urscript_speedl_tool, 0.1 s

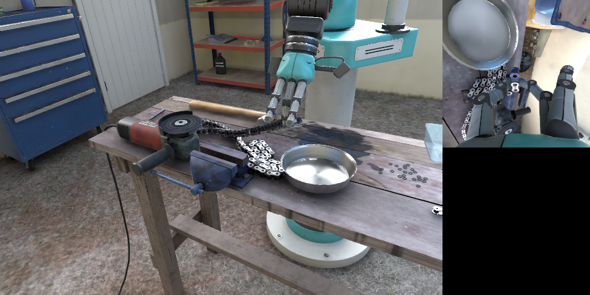R 107 266 546, -24 90 -37, -36 -44 -83, 6, tips 0 -13 121, 19 73 119, 0 8 122, -19 73 119. Camera 404, -4 50 86, 100 8 0

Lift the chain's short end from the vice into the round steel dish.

speedl(in_tool([0.192, -0.019, 0.040, -0.09, 0.07, -0.15]), a=5)
rq_move(255)
set_thumb([0.000, 0.000, 0.000])
set_index([0.000, 0.000, 0.000])
set_middle([0.000, 0.000, 0.000])
set_ring([0.000, 0.000, 0.000])
